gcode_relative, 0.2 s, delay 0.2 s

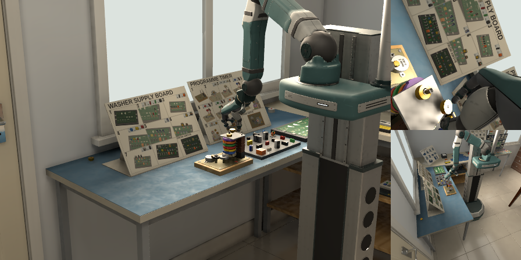R -6 -469 919, -33 -10 -94, 29 -96 0, 18, tips 15 24 125, 15 70 126, 7 43 74. Base. Camera 1511 1176 1625, -60 -74 -31, -78 63 -1

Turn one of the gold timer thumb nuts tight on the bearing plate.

G91 G1 X-0.3 Y-0.1 Z0.1 A0.0 B0.0 C0.0 S7.7
M100 (thumb) 10.3 9.8 0.0
M100 (index) 4.6 -7.2 -0.5
